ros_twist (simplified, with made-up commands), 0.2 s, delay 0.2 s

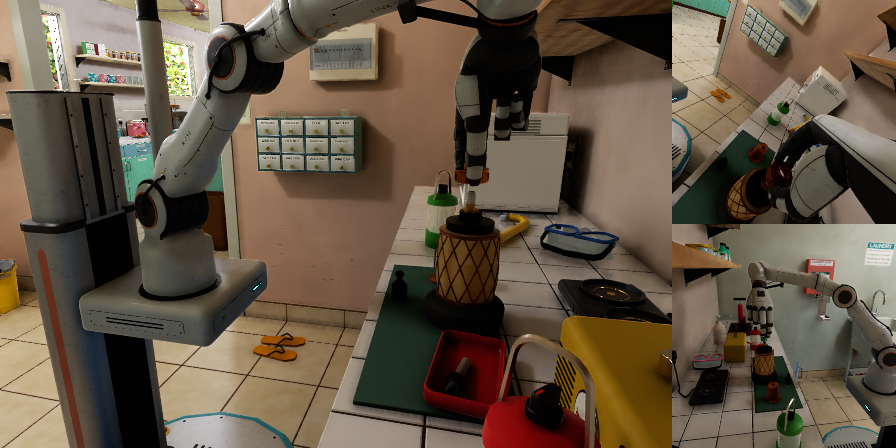R 643 -82 254, 1 4 -100, 0 100 4, 39, tips 21 35 176, 34 95 178, 9 96 178, -14 60 80, -31 59 73. Base. Camera 600 -743 342, -24 93 -27, 97 24 -1

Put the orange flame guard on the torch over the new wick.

twist: {linear: {x: 0.000, y: 0.000, z: 0.000}, angular: {x: 0.00, y: 0.00, z: 0.00}}
gripper: {position: 0.024}
thumb: {thumb_x: 0.000, thumb_y: 0.000, thumb_z: 0.000}
index: {index_x: 0.000, index_y: 0.000, index_z: 0.000}
middle: {middle_x: 0.000, middle_y: 0.000, middle_z: 0.000}
ring: {ring_x: 0.000, ring_y: 0.000, ring_z: 0.000}
little: {little_x: 0.000, little_y: 0.000, little_z: 0.000}
cmd_vel: {linear: {x: 0.000, y: 0.000}, angular: {z: 0.00}}
